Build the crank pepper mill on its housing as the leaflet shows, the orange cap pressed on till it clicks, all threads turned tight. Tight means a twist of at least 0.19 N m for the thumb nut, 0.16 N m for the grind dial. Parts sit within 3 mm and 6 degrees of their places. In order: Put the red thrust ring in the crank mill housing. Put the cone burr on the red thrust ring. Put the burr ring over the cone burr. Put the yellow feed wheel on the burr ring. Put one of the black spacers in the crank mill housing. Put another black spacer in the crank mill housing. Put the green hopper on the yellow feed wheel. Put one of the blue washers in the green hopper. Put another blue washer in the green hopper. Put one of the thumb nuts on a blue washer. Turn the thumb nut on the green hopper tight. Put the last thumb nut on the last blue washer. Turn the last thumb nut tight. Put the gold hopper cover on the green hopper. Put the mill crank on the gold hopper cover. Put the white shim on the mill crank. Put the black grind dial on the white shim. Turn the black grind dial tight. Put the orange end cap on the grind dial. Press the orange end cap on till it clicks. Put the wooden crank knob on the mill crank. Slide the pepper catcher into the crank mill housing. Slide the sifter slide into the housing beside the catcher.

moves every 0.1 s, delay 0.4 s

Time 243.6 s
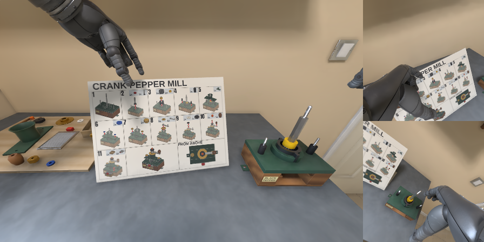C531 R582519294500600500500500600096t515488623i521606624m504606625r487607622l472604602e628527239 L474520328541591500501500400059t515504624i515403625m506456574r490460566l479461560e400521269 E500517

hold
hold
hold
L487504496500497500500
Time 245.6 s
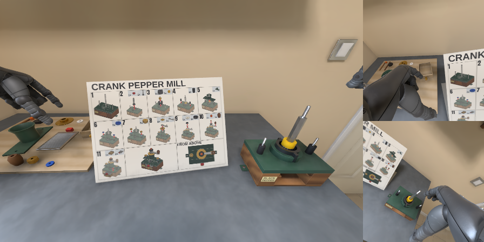C531 R582519295500600500500500600096t515488623i521606624m504606625r487607622l472604602e627527239 L416542325536591519547500412059t515504624i515403625m506456574r490460566l479461560e370543242 E500517

L448516522501488500500
L448516522501488500500e502502504
L448516522501489501500e502500507
L448516522500489501500e505499511
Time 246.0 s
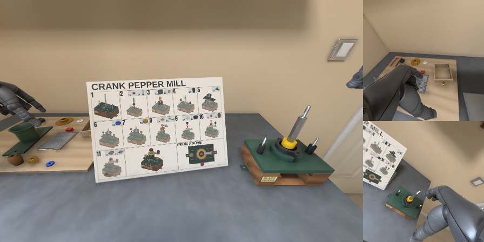C531 R582519295500600500500500600096t515488623i521606624m504606625r487607622l472604602e627527239 L394550334533591524560499420059t515504624i515403625m506456574r490460566l479461560e369547240 E500517

L449517522500489501500e506499515
L450518522501489500500
L454517521501489500500
L463517516501491500500
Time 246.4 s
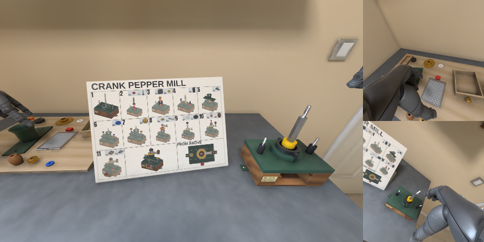C531 R582519295500600500500500600096t515488623i521606624m504606625r487607622l472604602e627526239 L371558345528591529573500432059t515504624i515403625m506456574r490460566l479461560e369548243 E500517

L476515511501494501500
L489509505
hold
hold
